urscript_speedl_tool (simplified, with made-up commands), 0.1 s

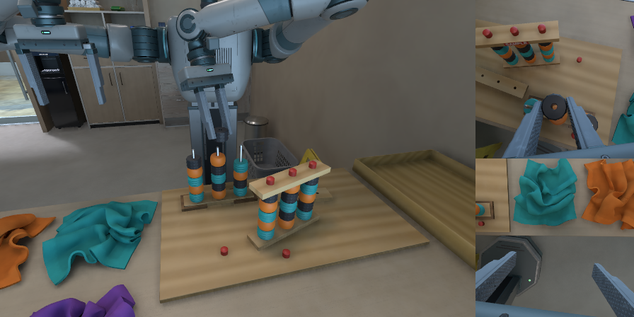R -413 183 628, 0 100 0, -99 0 -11, 128. L -42 257 602, 24 92 -32, -80 0 -60, 40. Base. Camera 495, 1 48 87, 100 -2 0

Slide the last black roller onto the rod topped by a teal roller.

right: speedl(in_tool([0.000, 0.000, 0.000, 0.00, 0.00, 0.00]), a=5)
right: rq_move(0)
left: speedl(in_tool([-0.004, -0.096, 0.022, -0.29, 0.00, 0.66]), a=5)
left: rq_move(195)
set_base([0.000, 0.000, 0.00])
